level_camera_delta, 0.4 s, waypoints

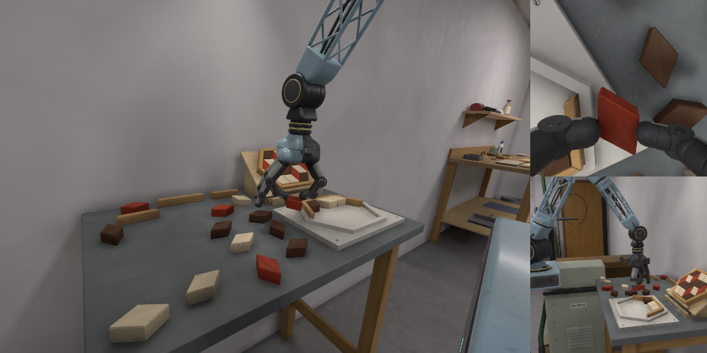R 92 215 635, 0 100 0, -100 0 -5, 30, tips 0 -28 158, 30 95 176, 0 25 160, -30 95 176. Base. Camera 295, 2 24 97, 100 -7 0

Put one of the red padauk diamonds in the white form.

R589503562501495500485t500504498i500500500m500493497r500500500
